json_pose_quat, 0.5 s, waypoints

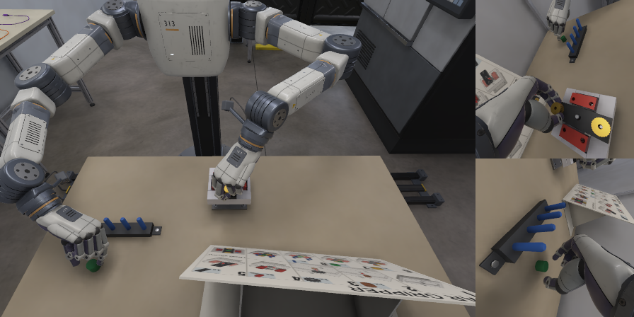R 777 -177 41, 57 0 -82, 0 100 0, 24, tips 15 20 125, 15 73 126, 6 44 74, -10 40 66, -21 39 60. L 623 143 96, 0 0 -100, -72 70 0, 17, tips 15 -30 124, 24 -62 126, 5 -62 125, -10 -41 57, -22 -41 51. Camera 980 152 607, -67 2 -74, 2 100 1
{"right": {"position": [0.777, -0.177, 0.041], "rotation": [0.298, -0.002, 0.955, 0.001], "gripper": 0.024, "thumb": [0.015, 0.020, 0.125], "index": [0.015, 0.073, 0.126], "middle": [0.006, 0.044, 0.074], "ring": [-0.010, 0.040, 0.066], "little": [-0.021, 0.039, 0.060]}, "left": {"position": [0.623, 0.143, 0.096], "rotation": [0.001, 0.390, -0.921, -0.002], "gripper": 0.017, "thumb": [0.015, -0.030, 0.124], "index": [0.024, -0.062, 0.126], "middle": [0.005, -0.062, 0.125], "ring": [-0.010, -0.041, 0.057], "little": [-0.022, -0.041, 0.051]}}

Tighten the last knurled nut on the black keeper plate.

{"right": {"position": [0.776, -0.177, 0.041], "middle": [0.006, 0.044, 0.075], "little": [-0.022, 0.039, 0.060]}, "left": {"rotation": [-0.001, -0.029, -1.000, 0.001], "gripper": 0.003, "thumb": [0.016, -0.046, 0.119], "index": [0.023, -0.052, 0.123], "middle": [0.005, -0.055, 0.122], "ring": [-0.010, -0.042, 0.056], "little": [-0.022, -0.042, 0.050]}}
